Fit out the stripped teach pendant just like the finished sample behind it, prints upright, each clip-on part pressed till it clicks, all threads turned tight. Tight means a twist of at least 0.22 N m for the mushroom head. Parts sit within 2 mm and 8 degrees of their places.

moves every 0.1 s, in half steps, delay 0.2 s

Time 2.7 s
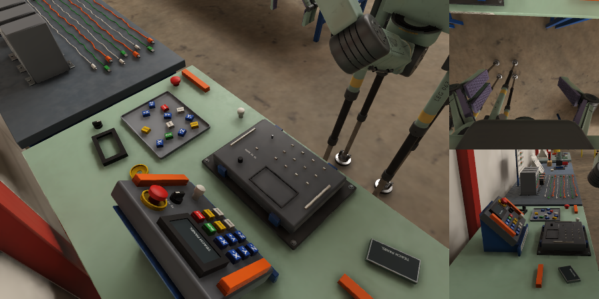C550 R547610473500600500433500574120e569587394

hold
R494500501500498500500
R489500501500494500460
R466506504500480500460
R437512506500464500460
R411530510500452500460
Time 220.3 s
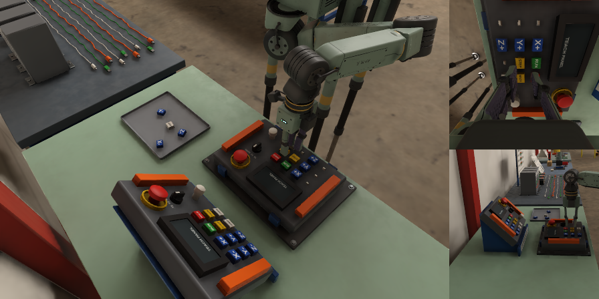C550 R537651380500600500423500436027e616602425

R393500553502506501500e434468448
R390500556502506501500e425490437
R391500555500506503500e417510430
R393500553500506503500e410502437
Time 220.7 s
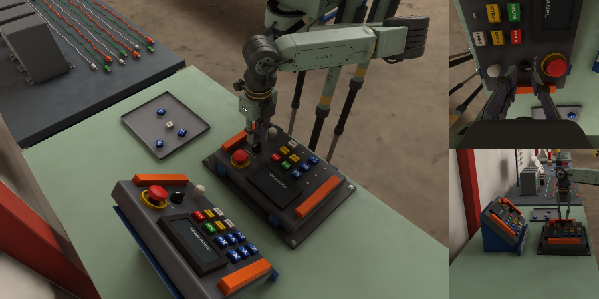C550 R515651391500600500421500439027e604596414

R391500555502506501500e400508437
R393500553500506500500e390510442
R390500554500508500500e383500455
R393500553499506502500
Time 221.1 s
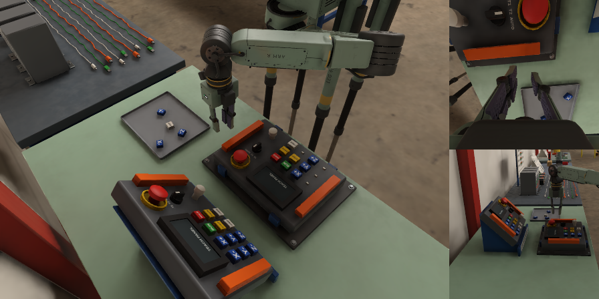C550 R491651403500600500418500443027e584597400

R394500554500506503500e383508472
R395500553500506503500e379520476
R403502546500506503500e392508492
R417508542e408502501
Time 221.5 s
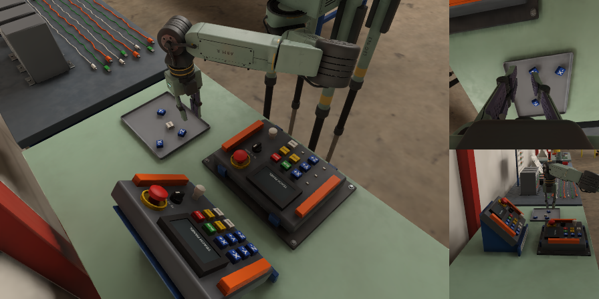C550 R467651415500600500415501447027e557597392

R443528527499504502500e439510500
R466548514
R482552506
R495546504
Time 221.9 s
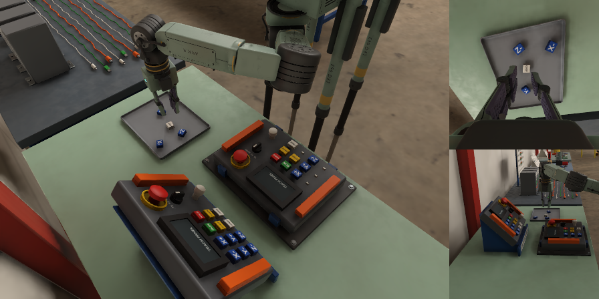C550 R452655423500600500413500450027e537599391

R500530500
R501514498
hold
R500502500
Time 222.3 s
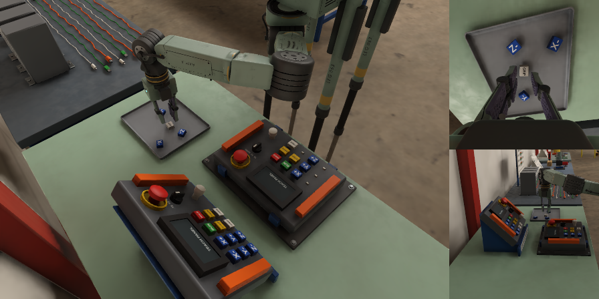C550 R450663423500600500413500450027e534603390

hold
hold
R500510500
R500520500
R500522500
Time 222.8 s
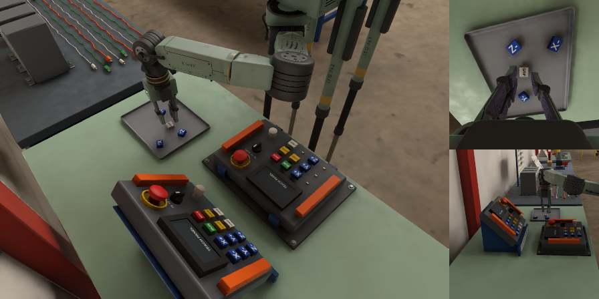C550 R450664423500600500413500450027e534603390

R500520500
R500518500
R500516500
R500510500
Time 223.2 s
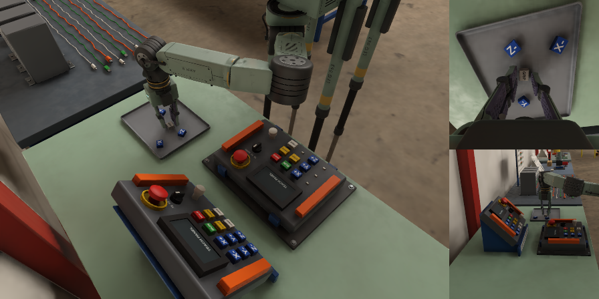C550 R450668423500600500413500450027e534605389

R500506500500498500473
hold
R500498500
hold
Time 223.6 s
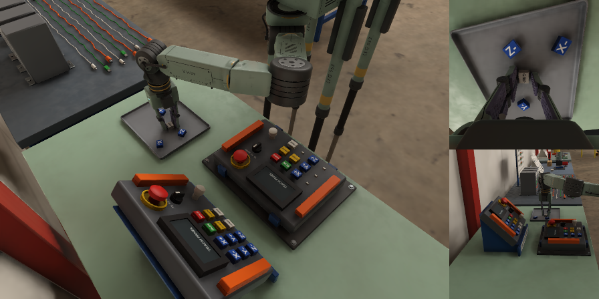C550 R450671423500600500414500449025e534606389

hold
hold
hold
hold
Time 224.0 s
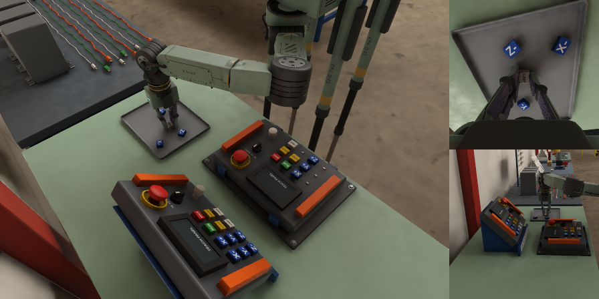C550 R450670423500600500414500449019e534606389

R508480496
R520458490
R548434481502498501500
R575420469501496498500
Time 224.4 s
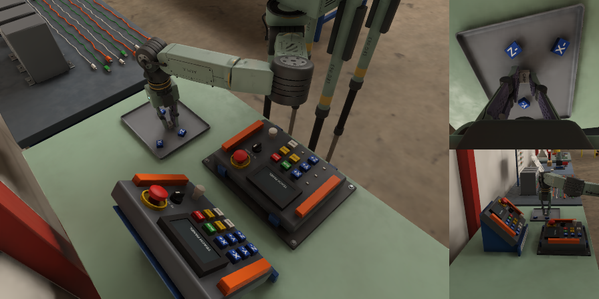C550 R451668422500600500414500449019e535605389

R599414458501494498500
R611424455501494498500
R619448451501494498500
R617476451500494497500
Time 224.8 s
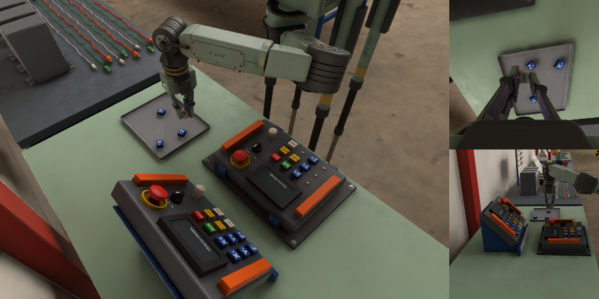C550 R469651415499600500415499447019e552599390

R615494453500494497500
R615498453500494497500
R617500451501494498500e613506560
R615502453501494498500e607498571
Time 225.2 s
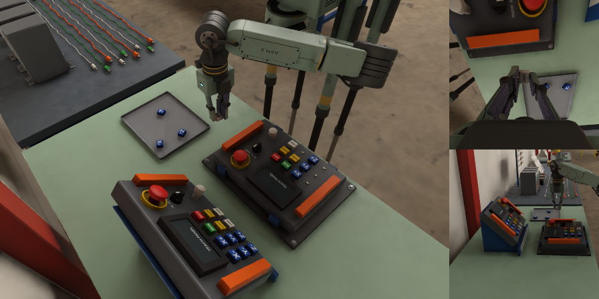C550 R491645406499600500418499443019e580601396

R615502453500494497500e596500575
R617502451500494497500e588498582
R617500451501494498500e578502582
R613500453501494498500e564490583
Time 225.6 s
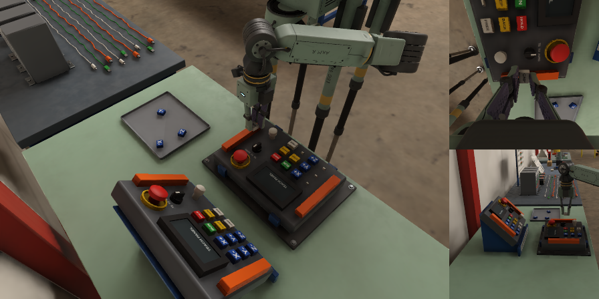C550 R520646395499600500420499439019e604603411

R604502457498494499500e551490575
R590500463498494499500
R562500475
R538504484
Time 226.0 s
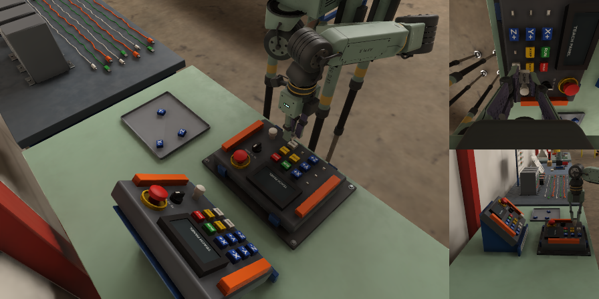C550 R541646386499600500423500436019e619603429

R517518491
R505536496
R500544500
R500542500
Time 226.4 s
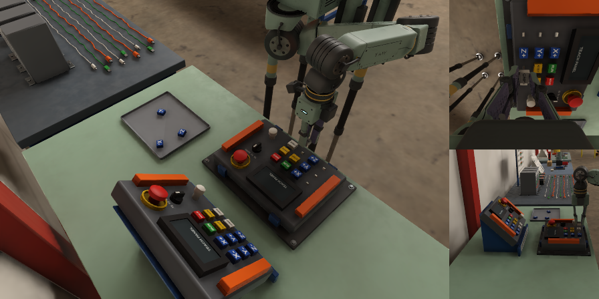C550 R551648382500600500424500435019e622606433

R500528500
R500514500
R499506502
hold
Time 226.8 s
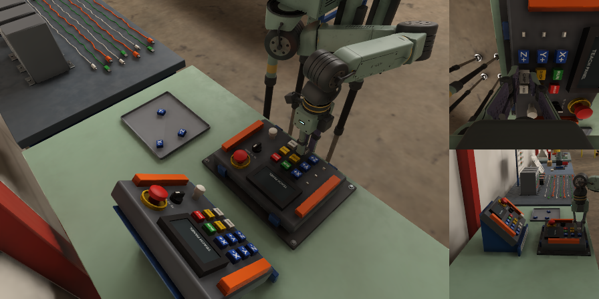C550 R551656382500600500424500435019e624610433

hold
hold
R500504500
R500506500500498500500
R502510501
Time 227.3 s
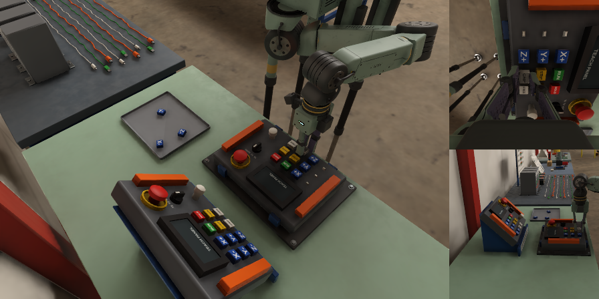C550 R550656382500600500424500435019e624610433

R502510501
R500512500
R500512500
R500514500
